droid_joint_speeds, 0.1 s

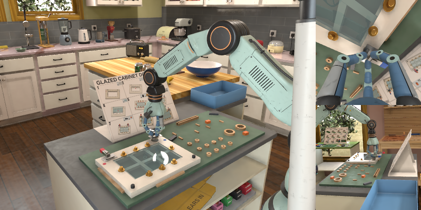R joints -8 37 82 -1 53 9, 560 79 74, 0 0 -100, 100 -1 0, 12, tips 0 -12 145, 13 6 146, -14 7 146. Torso joints 274. Base. Camera -227 728 586, 71 -60 -35, -64 -77 0

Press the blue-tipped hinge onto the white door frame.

[0.02, 0.11, -0.14, 0.05, 0.14, 0.00, 1.00, 0.000, 0.000, 0.000, 0.000, 0.000, 0.000, 0.000, 0.000, 0.000, 0.000, 0.000, 0.000, 0.00]
